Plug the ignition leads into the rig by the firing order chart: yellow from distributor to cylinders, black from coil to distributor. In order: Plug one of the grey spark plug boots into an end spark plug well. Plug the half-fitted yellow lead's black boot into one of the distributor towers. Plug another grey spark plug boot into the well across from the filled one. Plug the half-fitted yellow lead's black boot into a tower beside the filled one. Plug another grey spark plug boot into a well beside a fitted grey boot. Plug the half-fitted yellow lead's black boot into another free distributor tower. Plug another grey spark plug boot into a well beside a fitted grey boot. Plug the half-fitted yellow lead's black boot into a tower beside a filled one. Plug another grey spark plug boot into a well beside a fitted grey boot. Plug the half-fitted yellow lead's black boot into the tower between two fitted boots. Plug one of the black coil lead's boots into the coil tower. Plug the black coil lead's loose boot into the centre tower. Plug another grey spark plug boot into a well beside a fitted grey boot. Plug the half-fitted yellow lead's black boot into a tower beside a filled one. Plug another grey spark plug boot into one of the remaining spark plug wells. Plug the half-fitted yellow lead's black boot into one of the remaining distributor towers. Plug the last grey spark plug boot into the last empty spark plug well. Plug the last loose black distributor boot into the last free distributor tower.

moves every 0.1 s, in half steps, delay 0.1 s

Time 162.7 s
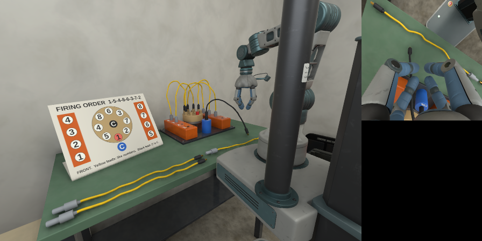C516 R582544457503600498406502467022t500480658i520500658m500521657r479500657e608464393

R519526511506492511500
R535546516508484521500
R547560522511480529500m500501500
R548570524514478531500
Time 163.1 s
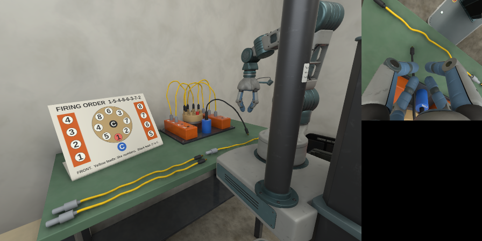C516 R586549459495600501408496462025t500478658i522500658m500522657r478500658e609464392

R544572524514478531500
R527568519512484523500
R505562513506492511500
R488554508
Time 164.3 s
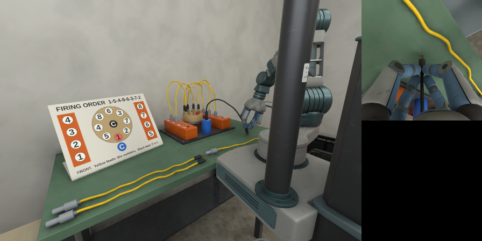C516 R590574465473596508418481447012t500486658i514500658m500517658r484500658e612464407

Rt500506500i495500500m500499499r503500499
Rt500506499i494500499
Rt500507499i493500499r503500498
Rt500508499i492500499m500498499
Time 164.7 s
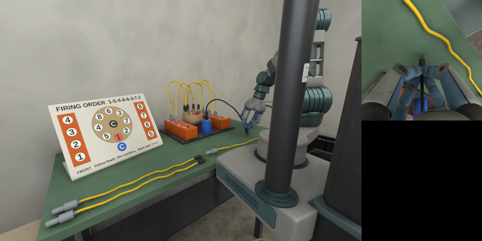C516 R590574465473596508418481447008t500490659i511500659m500517659r484500660e612464407

Rt500508498i491500498
Rt500511494i485500492m500488495r514500494
Rt500525483i465500475m500468480r534500478
Rt500536472i451500455m500454463r548500460
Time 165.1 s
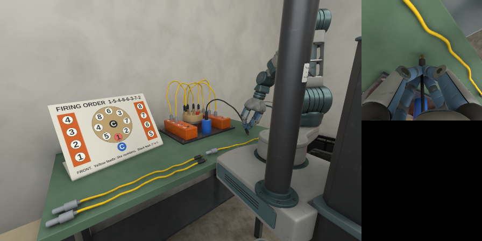C516 R590574465473596508418481447007t500491661i511500661m500517658r484500659e612464407

Rt500538469i449500450m500453458r549500455
Rt500534474i453500457m500458465r544500462
Rt500531478i457500464m500463472r539500469
Rt500528481i461500470m500468477r535500474
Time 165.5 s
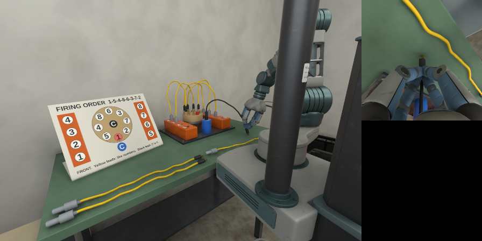C516 R591574465473596508417481447000t500493659i509500660m500512657r488500658e612464407

R500500500t500524484i466500475m500473481r530500479
R492494494t500520488i471500481m500478486r525500484
R480484486500502500500t500517491i476500486m500483491r520500489
R461468475502506501500t500513493i482500490m500489494r514500492e500496452
R445454466502514501500t500510495i487500493m500493497r510500495e507496433
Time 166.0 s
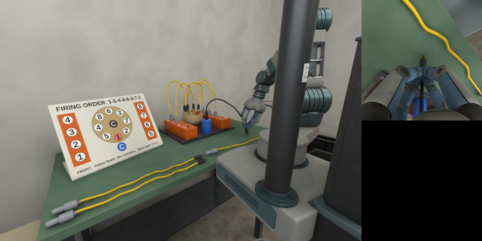C516 R589572464473596508417482447001t500492659i510500660m500513657r488500658e612464404

R427442462503522499500e515498425
R409434463505532498500e522500433
R396432468507538499500m500492496
R389434473506540501500t500511494i484500492m500491495r512500494
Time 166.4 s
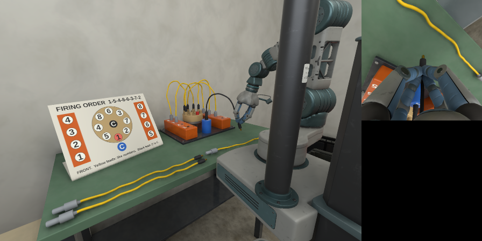C516 R574561457476596515410484460003t500492660i511500660m500514658r487500659e614463389

R385438487506542501500t500512494i483500491m500489495r514500493
R384440499508542502500t500513493i482500490m500488494r515500492
R383442510510542502500t500514492i481500489m500487493r516500491
R384448524511544505500t500515492i479500488m500486492r517500491
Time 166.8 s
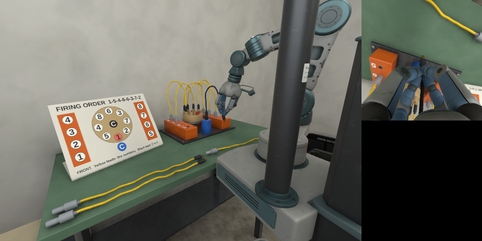C516 R551547454483595527402485488002t500492660i510500660m500514658r487500659e616464394

R386454542513544506500i478500488m500485492r518500490
R395460562515544507500t500516491i478500487m500484491
R410472582515544507500t500511494i484500491m500490495r513500493
R427484601517546510500t500510495i486500493m500492496r511500495
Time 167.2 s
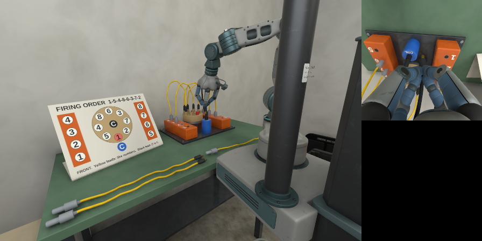C516 R527537462490592539403481518002t500492660i510500660m500513657r487500659e596463408

R448496617519544511500
R471506625519544511500
R491514621517538510500
R504518607516528509500e456526539
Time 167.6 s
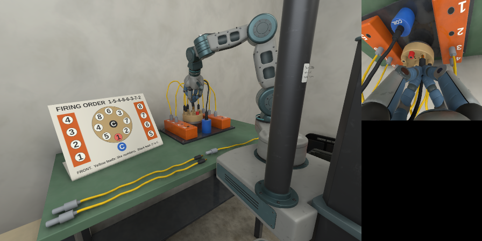C516 R515535485498586551416471545003t500492660i511500660m500514658r487500659e573466416

R513516587512518508500
R516514567
R512510545504502502500
R508504521
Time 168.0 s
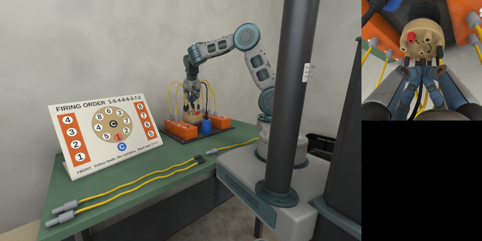C516 R516538503502582557425464555003t500492660i511500660m500514658r487500659e566470424

hold
hold
hold
Rt500511494i484500492m500490495r512500494
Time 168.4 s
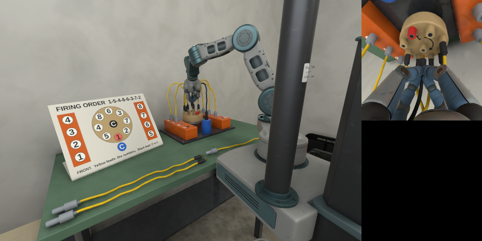C516 R517539506502582558425463555003t500492660i511500660m500514658r487500659e566470425

Rt500512494i483500491m500489495r514500493
R500506500498502499500i484500491m500490495r512500493
R502518501496502498500t500511495i486500493m500491496r511500495
R502524501497500497500
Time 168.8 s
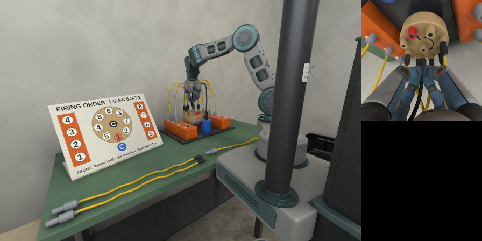C516 R517539506502582558425463555003t500492660i511500660m500514658r487500659e566470425

R502522501
R500520500i485500492r512500494
R500520500t500512494i483500491m500489495r513500493
R500522500t500511494i484500492m500490495r512500494
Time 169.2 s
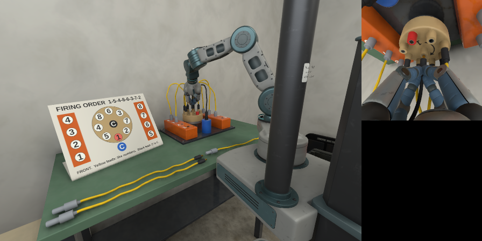C516 R517543506503582557425465555003t500492660i511500661m500514658r487500659e564471426

R501526498i485500492
R499528497
R500532496
R500534500
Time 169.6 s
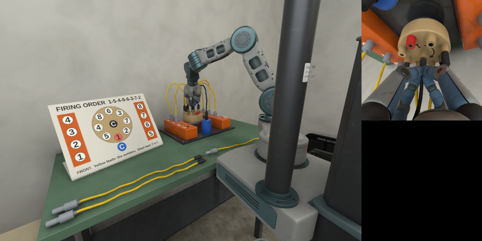C516 R517546506503582558425464555003t500492660i510500660m500514658r487500659e564471426

hold
hold
R502524501495500497500m500490496
hold
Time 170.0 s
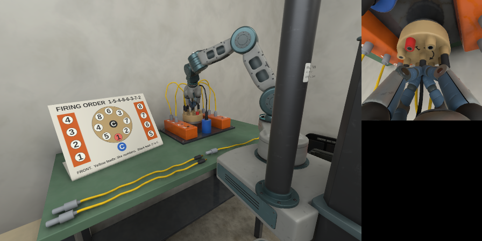C516 R517547505502581558425463555003t500492660i510500660m500515658r486500659e564472426

R502522501
R502512501496500498500t500505496i491500494m500494496r509500495
R502502501500500500500t500495497i502500496m500500498r500500497
R502502501t500486499i509500497m500505499r495500498
R500502500t500489499i509500498m500505500r494500499
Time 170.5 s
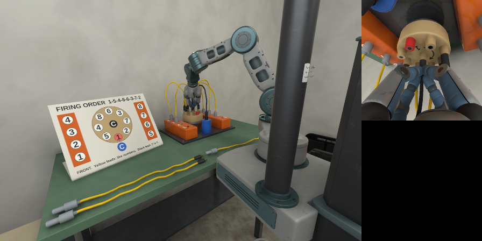C516 R517547505502581558425462555005t500491659i512500659m500515658r485500659e565471425

Rt500492500m500505500r495500499
R501500498r497500500
R500498480500506500500m500503500r499500500
R499498460500512500500
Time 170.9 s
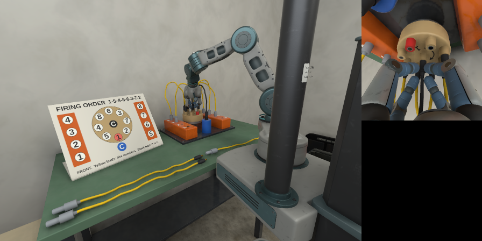C516 R517547505502581558425463555021t500480658i520500657m500520657r479500657e565471425

R498508442500518500500r501500500
R501520430498522499500
R505528421499522497500
R511530415501522498500m500499500
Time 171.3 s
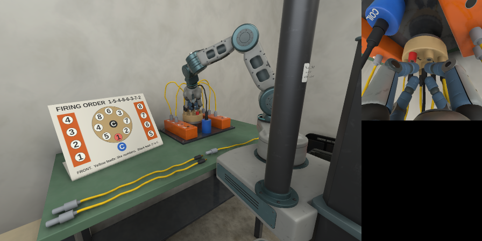C516 R517548496507581558431462562023t500480658i520500657m500522657r479500657e563470421

R515526406500518500500m500498500
R518518398497514501500
R522514400492512512500
R527514407485514524500
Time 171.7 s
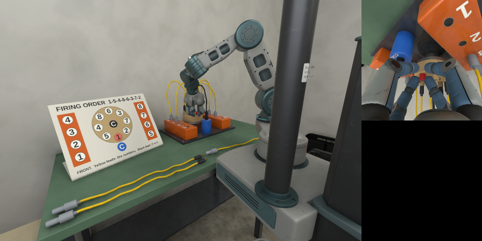C516 R520554475516581556441462571022t500480658i520500657m500521657r480500657e563469414

R532512426476516537500
R530510445469518548500
R530510454464522550500
R533510456461522551500
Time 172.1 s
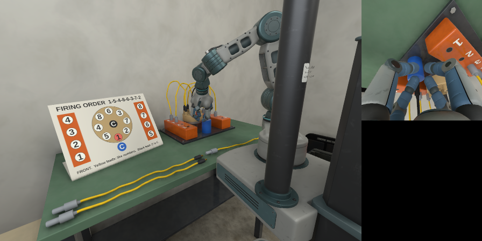C516 R525557458500590543459461582022t500480658i520500657m500520657r480500657e583465409

R533510456459522547500
R536512455455522545500
R537514458454522543500
R539516458453522540500
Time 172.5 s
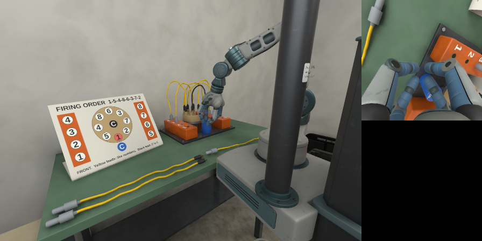C516 R532560448474595519485477596022t500480658i521500657m500520657r480500657e603463403

R540518457450520537500
R540522457447520535500
R540526457446520532500e507518543
R539530458445518530500e509526566
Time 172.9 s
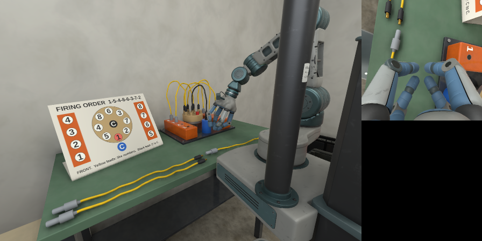C516 R538563439454589496501505600022t500480658i521500657m500520657r480500657e608464401

R534532460449514525500e513534577
R527532464456510519500
R521530468469506514500
R517526473481504509500
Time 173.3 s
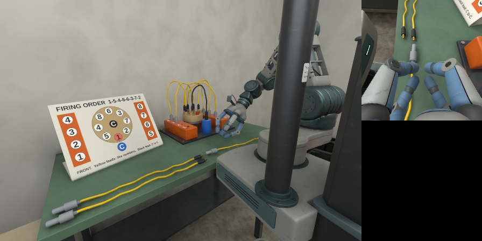C516 R546570428436570470509546589022t500480658i521500657m500520657r480500657e610470415

R508516482
R503506495
hold
hold
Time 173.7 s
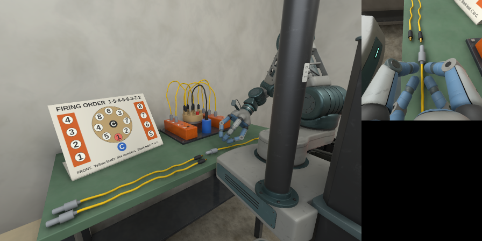C516 R548574424432565465508553584022t500480658i521500657m500520657r480500657e611473420

R500500500
R495506497t500498500i502500500m500502500r498500500
R484516492e490510502
R476524489e485514504
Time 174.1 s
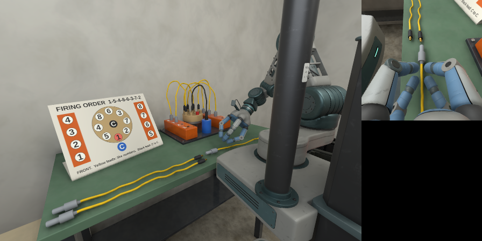C516 R548574424433565465508553584022t500479658i521500657m500521657r480500657e611474421

R472528485501502498500
R472528485
R474526486
R483520490t500506500i495500500m500496500r505500500
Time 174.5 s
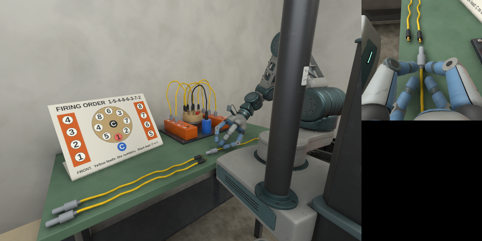C516 R542580422433566466509553584025t500478658i522500658m500522657r478500657e607477423

R493510497
Rt500506500i495500500m500496500
Rt500506500i495500500m500495500r505500500
Rt500506500i495500500m500495500r505500500
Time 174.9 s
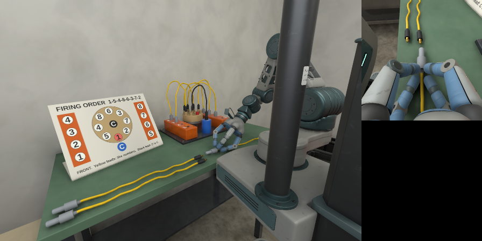C516 R540582420433566466509553584016t500483658i518500658m500519657r482500657e604478425

Rt500506500i495500500m500495500r505500500
Rt500506500i495500500m500494500r506500500
Rt500506500i495500500m500493499r507500499
Rt500506499i494500499m500492498r508500498
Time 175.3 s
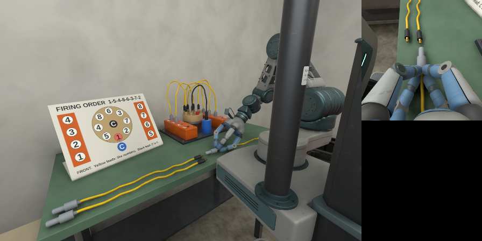C516 R540582420433566466509553584008t500490658i513500658m500517659r484500659e604478425

Rt500508499i493500499m500496498r504500498
R498502499i492500499
Ri491500498
R500504500i490500497
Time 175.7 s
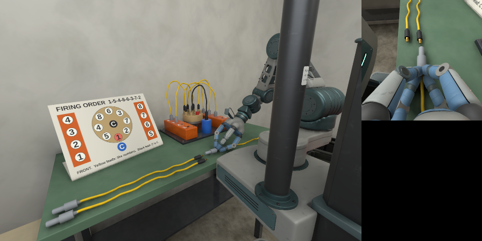C516 R540582420433566466509553584005t500492660i512500660m500516659r484500660e604478425

R500506500t500510495i488500494m500489495r511500495
R499506502t500521487i472500481m500473484r527500484
R500506500t500526483i464500474m500466478r534500478
R500506500t500522486i470500480m500473483r527500483
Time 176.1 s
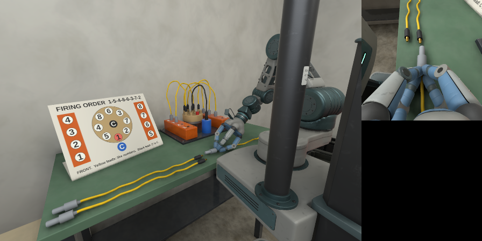C516 R540583420433566466509553584002t500493660i512500660m500514658r486500659e604479426

R500508500t500518489i476500485m500480488r521500488
R500508500t500514492i482500490m500486492r515500492
Rt500510494i487500493m500490495r510500495
hold
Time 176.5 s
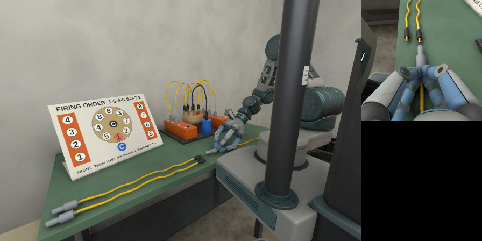C516 R540583420432565466509553584001t500493660i511500660m500514658r487500658e604479426

hold
R500494500503500497500t500511495
R498474499509502495500
R495442497516504494500i485500492r512500494
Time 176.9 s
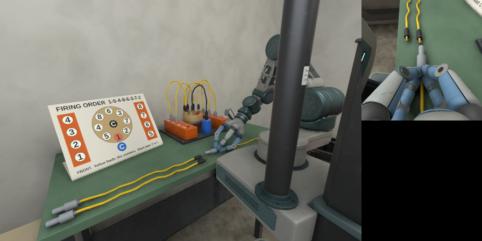C516 R540583421433566467509552585002t500493660i512500660m500514658r486500658e604478425

R490412498526506492500t500512494i484500492m500487494r513500494e531444351
R483394503539510487500t500513493i483500491m500486493r514500493e541444319
R471384506552514482500i482500490m500485492r516500492e550450318
R459396518557516478500t500514492i480500489m500483491r517500491e557472361
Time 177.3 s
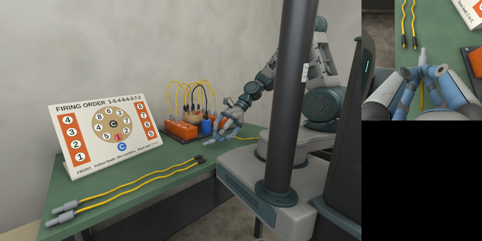C516 R538567421436575483517535592002t500494660i512500660m500514659r486500659e609467399

R452410533556518473500t500515491i479500488m500482490r518500490e551492437
R452428533552516473500t500516491i478500488m500481490r519500490e531498519
R457452531540512474500t500517490i477500486m500480489r520500489e504502583
R462472529532508477500i476500485m500479488r521500488e473502617
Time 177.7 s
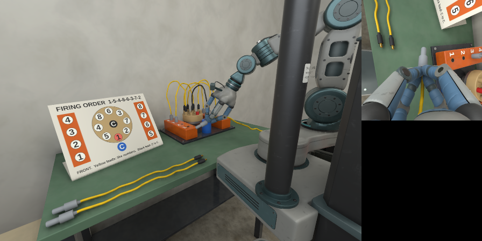C516 R530548428451585522530493595001t500494660i511500660m500514658r487500658e619463383

R463480532531508475500t500518489i475500484m500478487r522500487e433502617
R453482540536506466500t500519488i474500483m500477486r523500486e376498593
R443484548540504452500t500520488i473500483m500476485r524500485e326498557
R438492553539496443500i472500482m500475485r525500485e308500526
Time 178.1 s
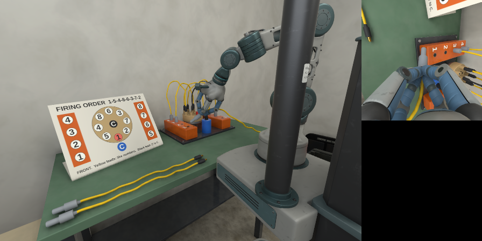C516 R522542435469584543531466589001t500494660i511500660m500514658r487500658e607464405

R443498553534488441500t500521487i471500481m500474484r526500484e316506503
R449504554527478442500t500522486i470500480m500473483r527500483
R455508554520468443500i469500479m500472482r528500482
R462512553512458444500t500523485i468500478m500471481r529500481
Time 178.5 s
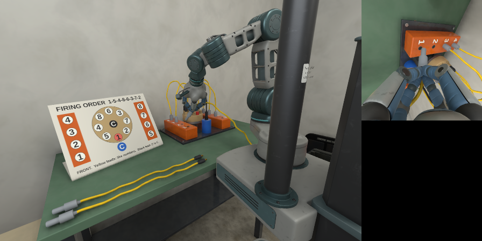C516 R511541447497579561506439579000t500494659i511500660m500513658r487500658e573464408

R468512551506452448500t500524484i467500477m500470480r530500480
R472512551501450454500i466500476m500469479r531500479
R476512548498448457500t500525483i465500475m500469478r532500478
R477514549495452463500t500526483i464500474m500468477r533500477
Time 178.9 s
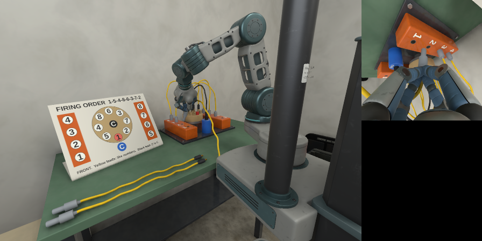C516 R504543458504576565458442570000t500494659i511500660m500513658r488500658e559466408

R477514549492458470500t500527482i463500472m500467476r534500476
R483512547494470480500t500527481i462500471m500466475r534500475
R487512542496480489500t500528481i461500470m500465474r535500474
R492508527498490495500t500529480i460500469m500464473r536500473
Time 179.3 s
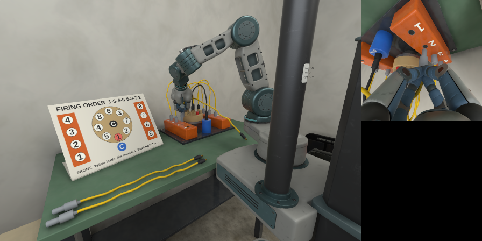C516 R500546468503578563428458555000t500494659i511500659m500513658r488500658e555467412

Rt500529479i459500468m500463472r537500472
hold
Rt500525483i465500474m500469478r532500478
R500500500t500521486i470500480m500474483r526500483
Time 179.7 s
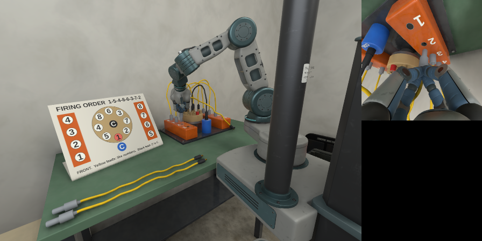C516 R498547471502578562425460552000t500494659i510500659m500512658r488500658e555468413

hold
R500500500498500499500t500521487
R499500502495500497500
R499502502491500496500
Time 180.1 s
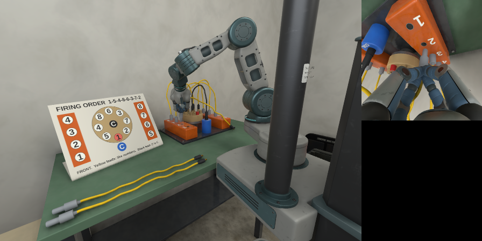C516 R498547471502578562425460552000t500494659i511500659m500513658r488500658e555468413

R499504502487500494500
R499502502487500494500
R499502502489500495500
R499502502491500496500
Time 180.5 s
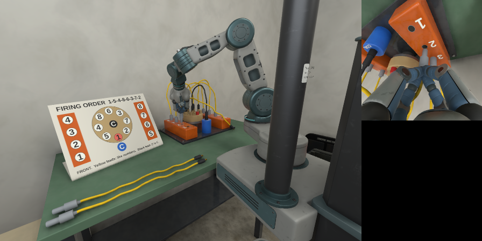C516 R498547472505583555423467555000t500494659i511500660m500513658r488500658e553468414

hold
hold
hold
R500510500503500499500
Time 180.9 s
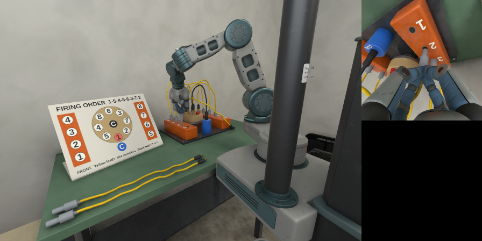C516 R498548472506585552423471557000t500494659i511500660m500513658r488500658e553468415

R502518501503500497500
R500522500
R500518500
R502518501
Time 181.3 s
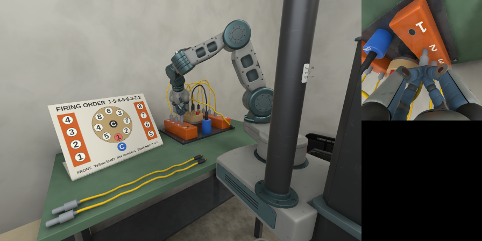C516 R498551472507584553423471556000t500494659i511500660m500513658r488500658e551469415

R500518500
R501522498t500523485i468500478m500472481r529500481
R500526500t500526482i463500472m500467476r533500476
R502526501t500530479i459500467m500463471r537500471
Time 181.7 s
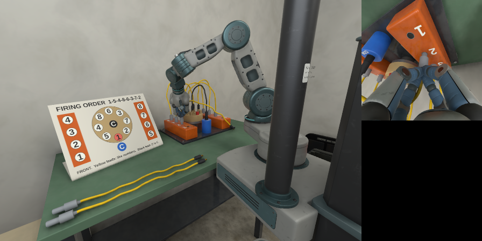C516 R498554472507584554423471556000t500494659i511500659m500513658r488500658e550470415

R503532499t500532476i455500462m500459466r541500466
R502538501t500535472i452500456m500456461r544500461
R503542503t500538469i450500451m500453456r547500456
R501528503
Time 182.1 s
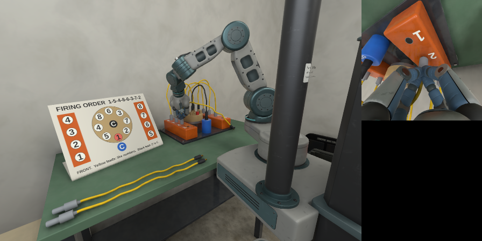C516 R498557471506584554423470556000t500494659i510500659m500512657r489500657e549470416

hold
hold
hold
R501514503499500497500t500534473i454500457m500457462r543500462
